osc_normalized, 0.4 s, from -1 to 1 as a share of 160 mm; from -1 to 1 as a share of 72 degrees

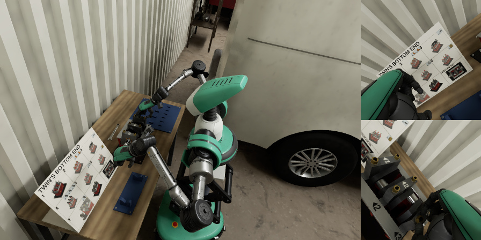R 449 -121 181, 0 -2 -100, 94 34 -1, 8, tips 18 31 106, 18 64 108, 6 44 71, -10 41 63, -21 40 56. L 380 339 282, 0 1 -100, -100 1 0, 22, tips 15 -21 124, 15 -72 125, 6 -43 74, -10 -40 66, -21 -39 60. Base. Camera 96 935 1112, 9 -77 -63, -96 -23 14

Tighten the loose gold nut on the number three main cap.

[0.005, 0.007, -0.001, -0.005, 0.002, 0.513, 0.84, 0.000, 0.000, 0.000, 0.000, 0.000, 0.000, 0.000, -0.003, 0.017, 0.001, 0.001, 0.006, 0.003, -0.003, 0.015, 0.000, 0.000, 0.000, 0.000, 0.000, 0.000, 0.54, 0.000, 0.000, 0.000, 0.000, 0.000, 0.000, 0.000, 0.000, 0.000, 0.000, 0.000, 0.000, 0.000, 0.000, 0.000, 0.000, 0.000, 0.000]
